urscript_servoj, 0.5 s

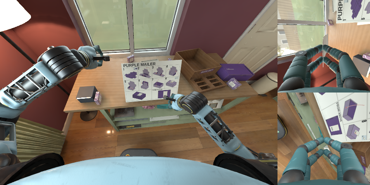R joints -3 39 -20 140 18 -93 57, 409 -209 975, 50 0 -86, 83 -29 48, 0, tips 19 -6 130, 19 7 130, -19 6 130, -19 -7 130. L joints 55 57 -43 137 31 -86 60, 528 201 1215, 88 0 -47, -47 0 -88, 0, tips 18 3 130, 19 -8 131, -19 -7 131, -19 4 130. Torso joints 786. Base. Head 0 54. Camera 125 1 1476, 58 0 -81, 0 -100 0
servoj([-0.0485, 0.6805, -0.3406, 2.4452, 0.3209, -1.6273, 1.0007]) # right
rq_move(255) # right
set_thumb([0.019, -0.006, 0.130]) # right
set_index([0.019, 0.007, 0.130]) # right
set_middle([-0.019, 0.006, 0.130]) # right
set_ring([-0.019, -0.007, 0.130]) # right
servoj([0.9519, 0.9955, -0.7554, 2.3875, 0.5429, -1.5038, 1.0534]) # left
rq_move(255) # left
set_thumb([0.018, 0.003, 0.130]) # left
set_index([0.019, -0.008, 0.131]) # left
set_middle([-0.019, -0.007, 0.131]) # left
set_ring([-0.019, 0.004, 0.130]) # left
set_torso([0.786])
set_base([0.000, 0.000, 0.0000])
set_head([0.0014, 0.9508])

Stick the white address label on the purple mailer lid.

servoj([-0.0502, 0.6818, -0.3377, 2.4445, 0.3232, -1.6250, 0.9998]) # right
rq_move(254) # right
set_thumb([0.019, -0.003, 0.130]) # right
set_index([0.019, 0.004, 0.129]) # right
set_middle([-0.019, 0.003, 0.129]) # right
set_ring([-0.019, -0.004, 0.129]) # right
servoj([0.9538, 0.9917, -0.7574, 2.3863, 0.5413, -1.5066, 1.0530]) # left
set_thumb([0.018, -0.008, 0.124]) # left
set_index([0.019, 0.014, 0.118]) # left
set_middle([-0.019, 0.017, 0.116]) # left
set_ring([-0.019, -0.013, 0.121]) # left
set_base([0.012, -0.039, 0.0000])
